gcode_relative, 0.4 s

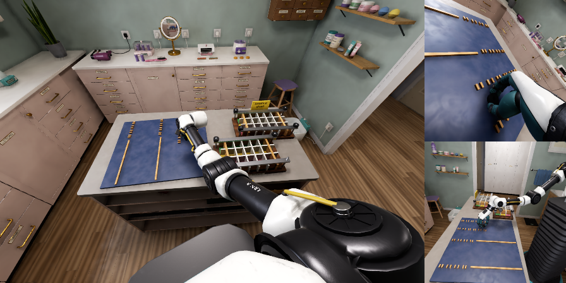R 675 -171 27, 2 0 -100, 96 28 2, 21, tips 15 28 124, 24 63 125, 6 65 125, -10 41 58, -21 40 53. Base. Head -26 48. Camera 65 -37 674, 60 -29 -75, -44 -90 0

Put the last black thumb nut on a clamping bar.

G91 G1 X-0.2 Y0.5 Z34.8 A0.0 B0.0 C0.0 S6.6
M100 (ring) 0.2 1.0 -1.3
M100 (little) -0.4 1.0 -0.6
